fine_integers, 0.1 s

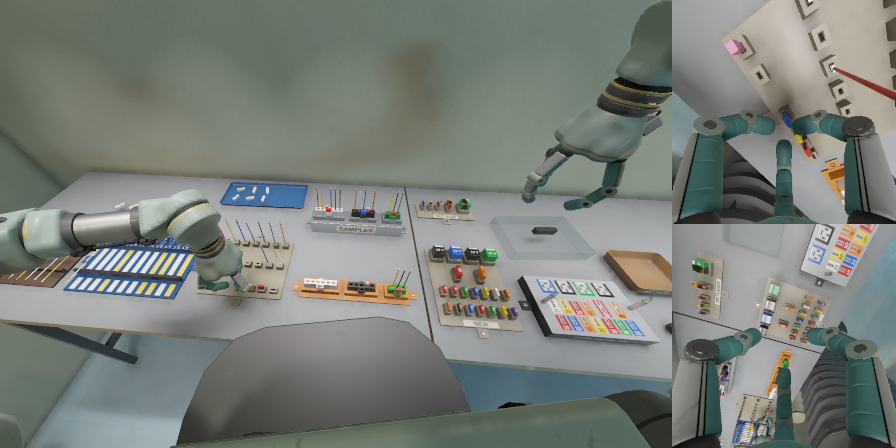R 395 -426 289, 0 0 -100, -93 36 0, 58, tips 0 -37 146, 32 19 147, -32 18 147. L 398 217 45, 0 0 -100, 99 -17 0, 22, tips 0 19 133, 17 -10 133, -16 -9 132. Base. Camera 104 -8 567, 67 -6 -74, -9 -100 0
39497,-42642,28874,17684,-25915,27,5802,0,-3714,14638,3225,1887,14669,-3153,1844,14657,39775,21673,4466,-23971,-20259,20,2164,0,1873,13251,1663,-953,13281,-1611,-920,13234,0,0,0

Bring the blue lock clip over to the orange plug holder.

39491,-42634,28878,17685,-25916,23,5800,0,-3719,14635,3210,1883,14672,-3135,1780,14605,39762,21525,3960,-23966,-20265,25,2136,0,1953,13271,1642,-932,13265,-1605,-907,13240,2,11,0
